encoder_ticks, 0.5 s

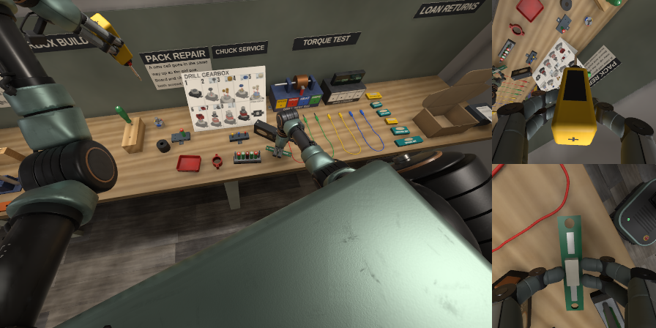R joints 17 20 65 19 -84 -142, 495 -407 47, -1 -1 -100, -69 72 0, 19, tips 0 -20 130, 12 16 131, -12 16 131. L joints 68 -12 74 15 -108 -142, 701 54 585, 47 -41 -78, 86 39 32, 36, tips 0 27 145, 12 -26 146, -12 -26 146. Torso joints 935. Base. Camera 115 -31 819, 44 -22 -87, -45 -89 0
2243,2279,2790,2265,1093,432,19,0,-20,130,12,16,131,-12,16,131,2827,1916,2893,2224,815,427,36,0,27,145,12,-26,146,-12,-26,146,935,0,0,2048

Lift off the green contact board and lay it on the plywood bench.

2268,2256,2684,2234,1175,412,5,0,-13,126,12,10,129,-12,11,129,2826,1916,2896,2224,814,427,21,0,1,135,12,-5,139,-12,-5,139,935,0,0,2048
